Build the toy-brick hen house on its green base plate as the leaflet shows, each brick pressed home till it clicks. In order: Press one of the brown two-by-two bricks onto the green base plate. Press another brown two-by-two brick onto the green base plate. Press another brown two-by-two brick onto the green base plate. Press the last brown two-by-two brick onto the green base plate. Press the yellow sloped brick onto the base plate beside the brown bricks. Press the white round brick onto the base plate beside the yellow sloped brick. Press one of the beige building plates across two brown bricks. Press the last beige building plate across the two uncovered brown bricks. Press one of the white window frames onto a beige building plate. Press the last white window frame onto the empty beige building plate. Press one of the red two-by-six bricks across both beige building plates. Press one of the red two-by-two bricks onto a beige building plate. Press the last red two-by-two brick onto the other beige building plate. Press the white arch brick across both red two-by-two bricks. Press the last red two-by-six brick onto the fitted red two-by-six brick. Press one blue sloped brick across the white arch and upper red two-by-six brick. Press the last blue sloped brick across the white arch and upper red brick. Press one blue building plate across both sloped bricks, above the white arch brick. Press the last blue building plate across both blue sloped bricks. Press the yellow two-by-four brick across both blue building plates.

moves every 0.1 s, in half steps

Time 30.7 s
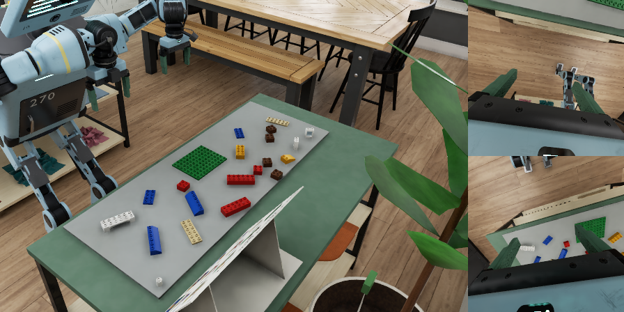C537 R409665531501600500563500577110e350623482 L448676621500600500437500423110e428634695

hold
B502502500
B508506501
B515512503
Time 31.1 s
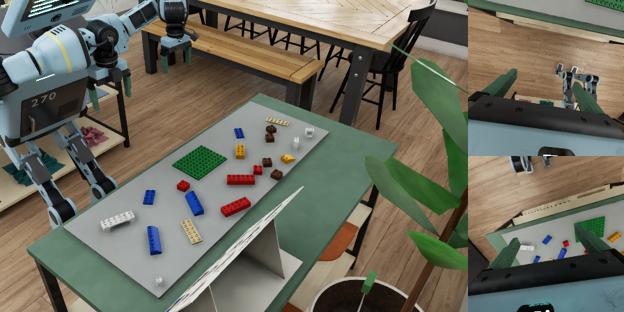C537 R411664531501600500563500577110e352623482 L450676622501600500437500422110e430634695

B523519504
B530524505
B535529506
B539532507
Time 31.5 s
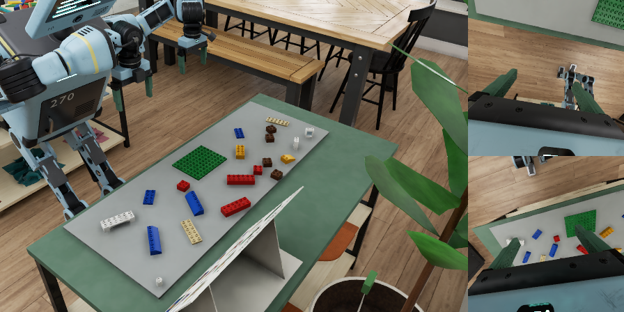C537 R429665533501600500562500578110e369623483 L467676624500600500438500421110e444634697

B542534508
B544535508
B544536508
B542535507
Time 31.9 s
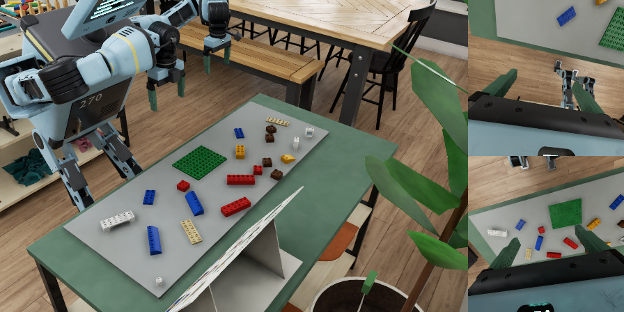C537 R456665535501600500560500580110e396623484 L491676627500600500440500420110e465634699

B539532507
B535528506
B530524505
B523519504
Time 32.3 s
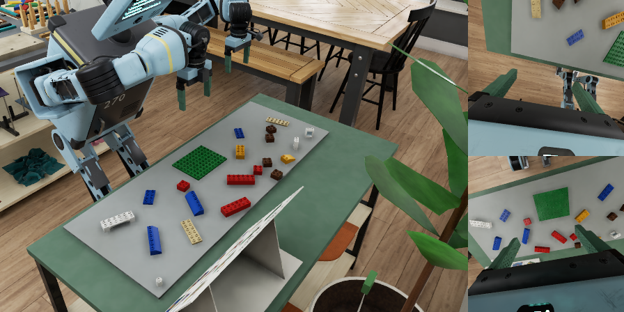C537 R475665537501600500559500581110e418623485 L509676630500600500441500419110e483634702

B516513503
B508507502
hold
hold
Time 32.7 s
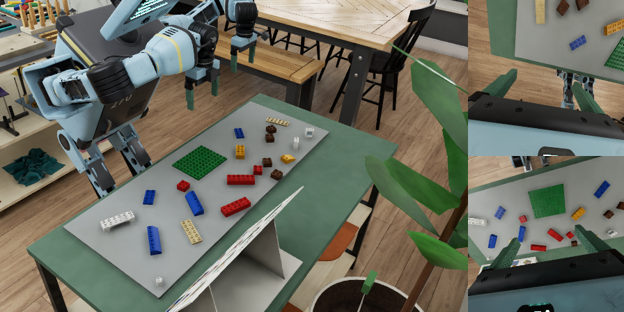C537 R479665538501600500558500581110e424623486 L513676631500600500442500419110e488634703

hold
hold
hold
hold
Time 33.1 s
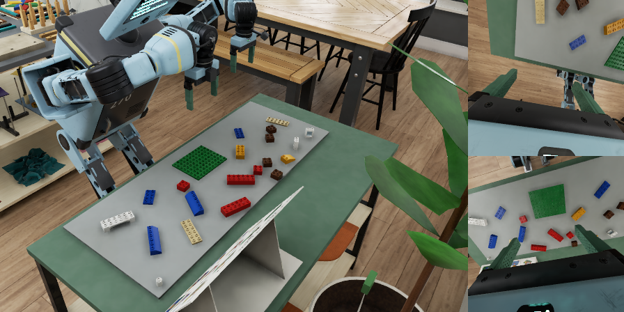C537 R479665538501600500558500581110e424623486 L513676631500600500442500419110e488634703

L502502500
L506504502498500500500
L512508503496500502500
L518510503494498502500e502522506
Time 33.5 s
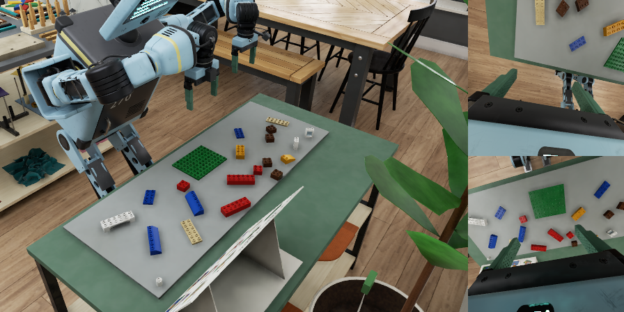C537 R479665538501600500558500581110e424623486 L515677631499600498442498419110e489637703

L522514502492498503500e502526506
L524518502490500503500e506538504
L528524500490502503500e510544501
L530528496492502503500e514548499
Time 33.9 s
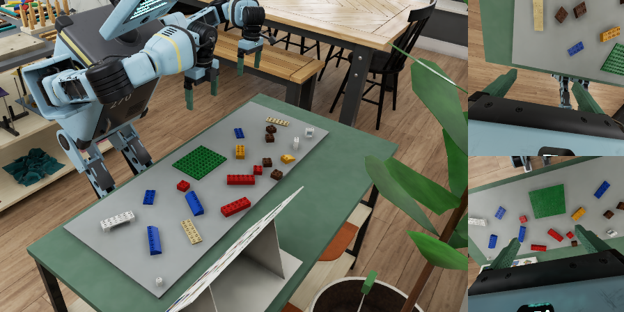C537 R479665538501600500558500581110e424623486 L519681631497600491442491419110e490644704

L531532490492504505500e519548492
L533536485492506505500e523548488
L533538479492508503500e525550482
Re498498500 L532538473494510502500e528548476
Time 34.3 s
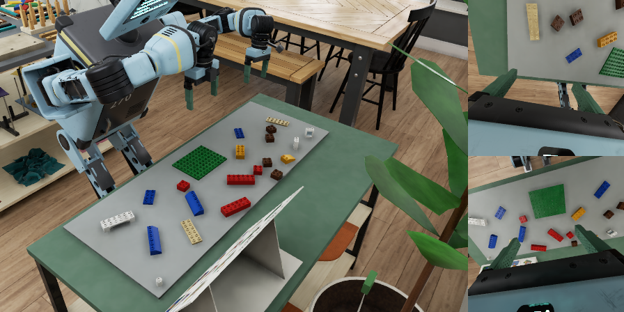C537 R479665538501600500558500581110e424623486 L527689628494599485438484423110e495655702

L532538468496512502500e534542469
L535538459498516500500e537538463
L531536454500518500500e539532457
L527532454502518498500e537522455
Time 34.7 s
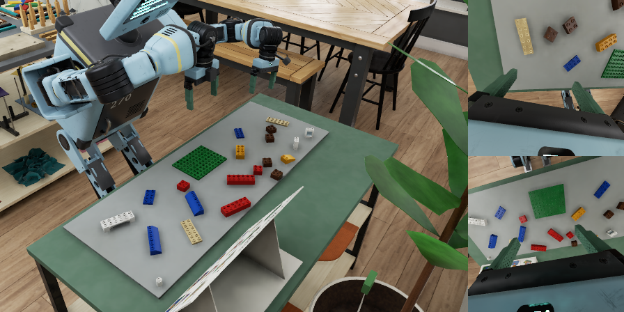C537 R479665538501600500558500581110e424623486 L534697619491598485430483431110e502663694

L527528454504518496500e535516455
L525524456506518494500e534510451
L523518458508518493500e534502449
L521514460510516493500e531494454
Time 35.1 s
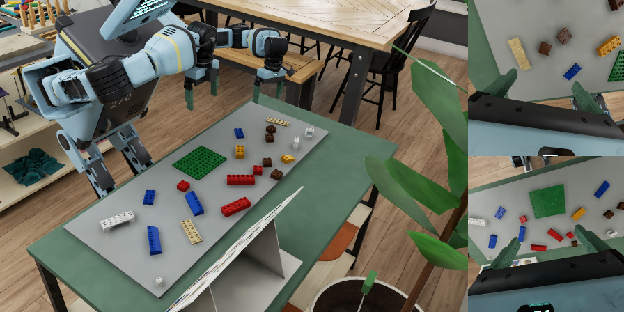C537 R479665538501600500558500581110e424623486 L539702610493599491421489440110e510665684

L521508464510516493500e525492460
L520504470507514491500e521490462
L516504477507512491500e518490467
L513502481508508493500e512490477
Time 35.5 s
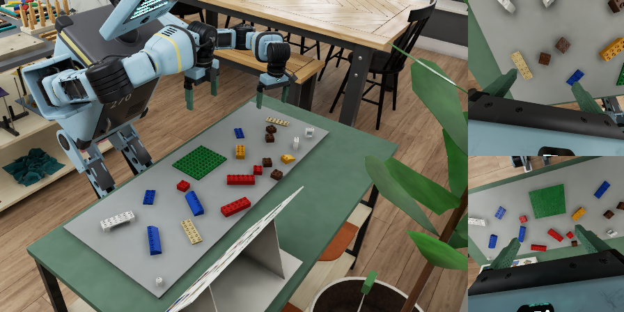C537 R479665538501600500558500581110e424623486 L543703604498600498415497448110e515663675

L509500485506506496500e510492479
L507500491504504496500e507494485
L504500496
hold
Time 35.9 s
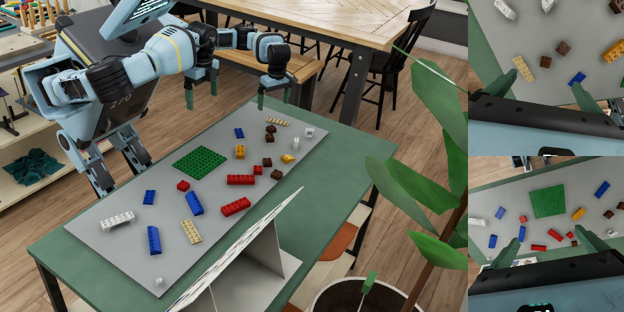C537 R479665538501600500558500581110e424623486 L544703602500600500413500450110e516662672

hold
hold
R497496490500496500460 L502508500
R494492476500492500460 L504518500
R491490455500484500460 L504534500
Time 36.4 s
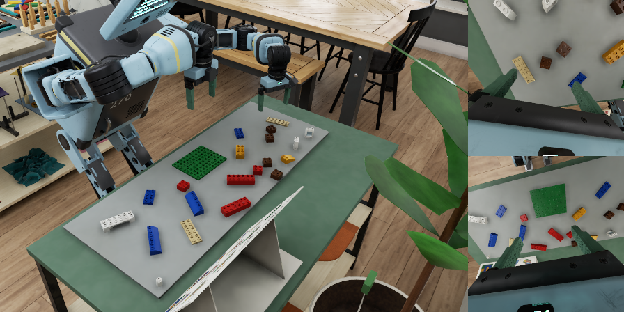C537 R479664536501600500556500583090e423623484 L545705602500600500414500450110e516663672

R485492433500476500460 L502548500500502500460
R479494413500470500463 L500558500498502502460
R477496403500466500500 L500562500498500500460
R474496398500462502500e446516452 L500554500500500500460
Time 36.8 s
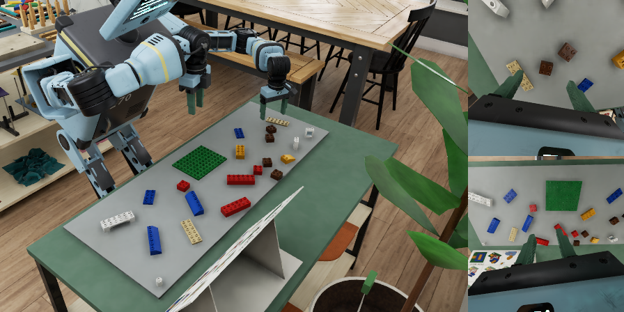C537 R475662519501600500537500593039e414627474 L545716602500600499413499450080e516667673

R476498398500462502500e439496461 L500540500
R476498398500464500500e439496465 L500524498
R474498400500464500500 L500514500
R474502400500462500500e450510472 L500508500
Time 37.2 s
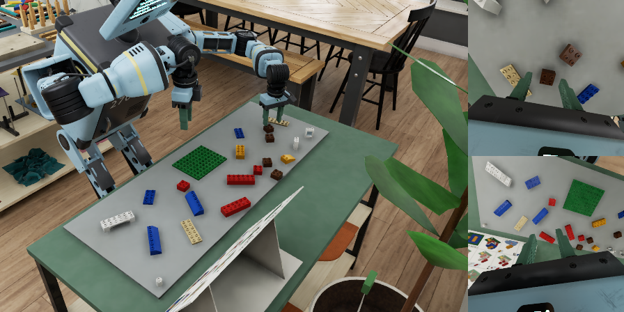C537 R469662497501600501510499599039e402628466 L545723602500600500413500451055e515668673

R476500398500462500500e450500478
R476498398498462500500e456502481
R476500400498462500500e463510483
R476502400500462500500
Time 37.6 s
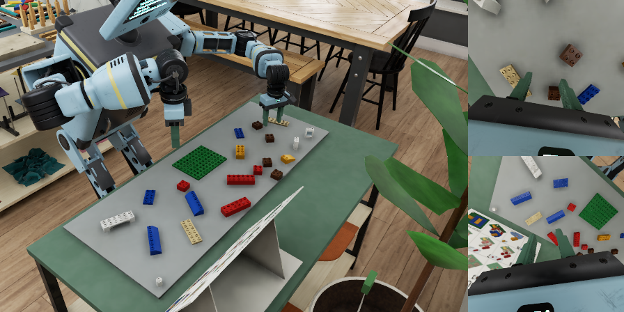C537 R464662475501600500482500598039e392630461 L545723602500600500413500450055e515669673

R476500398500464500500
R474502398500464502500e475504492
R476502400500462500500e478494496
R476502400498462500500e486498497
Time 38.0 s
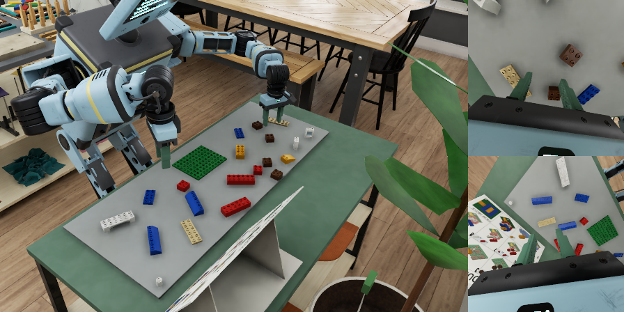C537 R459662453500600501456499590039e386631459 L545723602500600500413500450055e515669673

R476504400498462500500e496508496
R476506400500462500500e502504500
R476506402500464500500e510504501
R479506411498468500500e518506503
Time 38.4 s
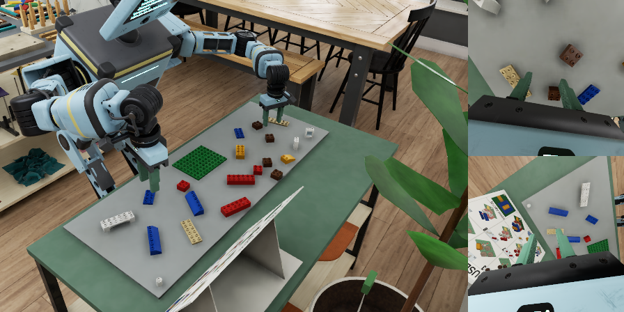C537 R454663431500600501434499575039e387632459 L545723602500600500413500450055e515669673

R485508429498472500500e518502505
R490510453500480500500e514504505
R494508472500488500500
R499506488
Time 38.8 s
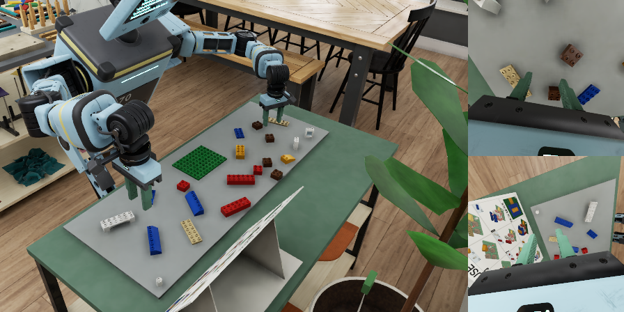C537 R451665419500600501423499564039e390633460 L545723602500600500413500450055e515669673

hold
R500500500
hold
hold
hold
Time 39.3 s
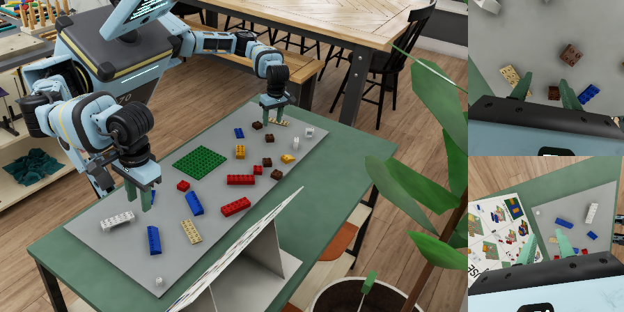C537 R451665419500600500423500564039e390633460 L545723602500600500413500450055e515669673

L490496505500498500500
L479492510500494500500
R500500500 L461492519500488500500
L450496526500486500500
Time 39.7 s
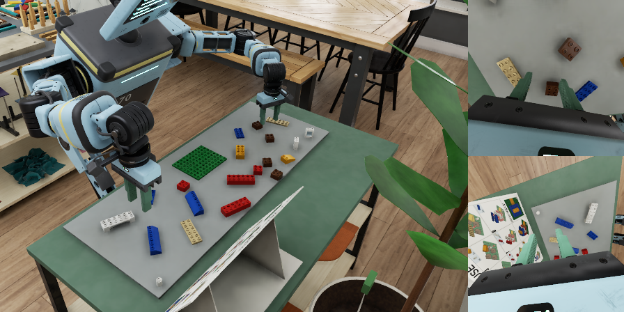C537 R451665419500600500423500564039e390633460 L541722604500600500416500446055e514668676

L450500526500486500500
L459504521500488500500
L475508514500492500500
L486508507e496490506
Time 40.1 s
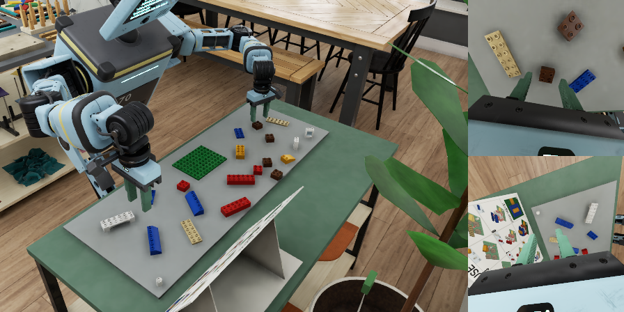C537 R451665419500600500423500564039e390633460 L532722608500600500420500439055e510667683

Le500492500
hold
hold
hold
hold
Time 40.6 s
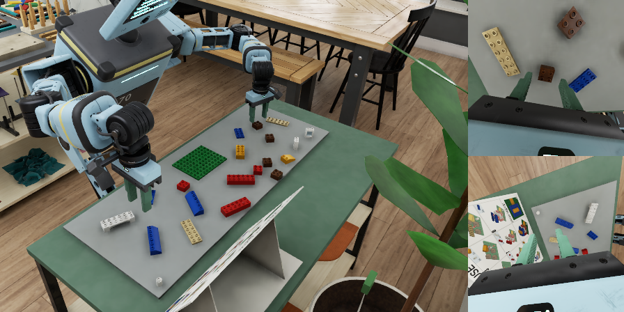C537 R451665419500600500423500564039e390633460 L532723609500600500421500439055e510666683

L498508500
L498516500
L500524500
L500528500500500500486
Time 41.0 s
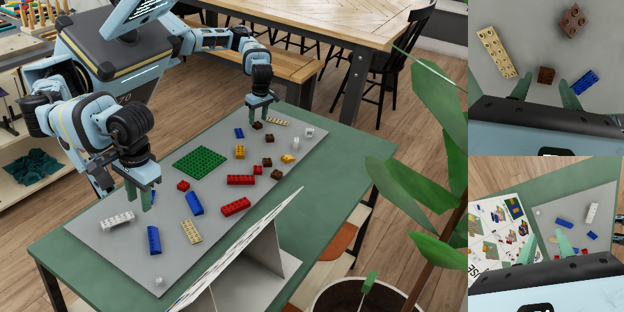C537 R451665419500600500423500564039e390633460 L531727609500600500421500439055e510667683

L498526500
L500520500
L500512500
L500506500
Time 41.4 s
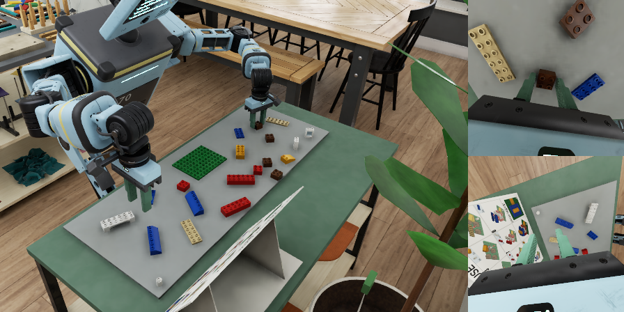C537 R451665419500600500423500564039e390633460 L531731609500600500421500439041e510668683

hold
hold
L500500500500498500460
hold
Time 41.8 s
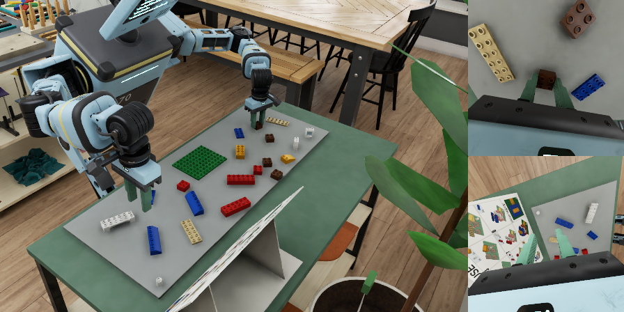C537 R451665419500600500423500564039e390633460 L531731609500600500421500439031e510668683

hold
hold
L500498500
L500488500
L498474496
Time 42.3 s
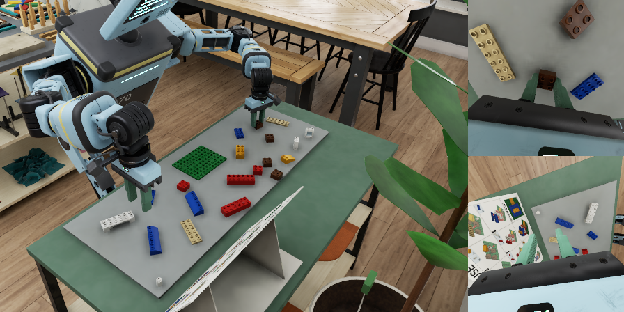C537 R451665419500600500423500564039e390633460 L531729609500600500421500439031e510668683

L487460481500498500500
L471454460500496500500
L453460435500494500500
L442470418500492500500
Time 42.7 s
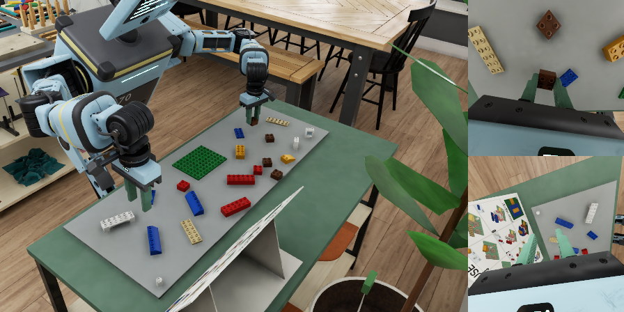C537 R451665419500600500423500564039e390633460 L524720598500600500423500436031e513668677

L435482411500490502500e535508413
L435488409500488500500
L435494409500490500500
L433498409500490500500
